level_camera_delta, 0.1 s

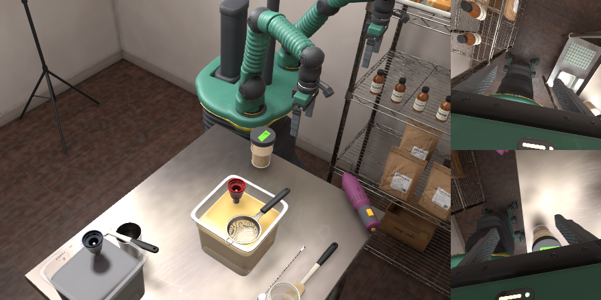R 273 1034 1226, 0 100 0, -52 0 -86, 110. L 554 940 1503, 0 100 0, -52 0 -86, 110. Base. Camera 2210, 1 69 72, 100 -1 0

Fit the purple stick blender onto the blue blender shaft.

R500500500500500500500 L500500500 B500500500
